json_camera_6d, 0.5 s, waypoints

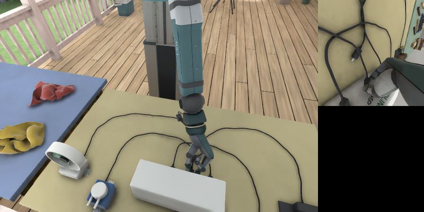R 109 221 606, -45 89 1, 88 45 13, 1, tips 16 36 124, 16 59 125, 7 45 63. Camera 646, -5 -70 -72
{"arm": {"position": [0.109, 0.221, 0.606], "rotation": [-0.110, -0.063, 0.992, 0.884, 0.449, 0.126], "gripper": 0.001, "thumb": [0.016, 0.036, 0.124], "index": [0.016, 0.059, 0.125], "middle": [0.007, 0.045, 0.063]}}

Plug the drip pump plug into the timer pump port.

{"arm": {"position": [0.109, 0.224, 0.604], "rotation": [-0.109, -0.062, 0.992, 0.884, 0.451, 0.126], "gripper": 0.000, "thumb": [0.019, 0.059, 0.115], "index": [0.020, 0.037, 0.115], "middle": [0.007, 0.045, 0.063]}}
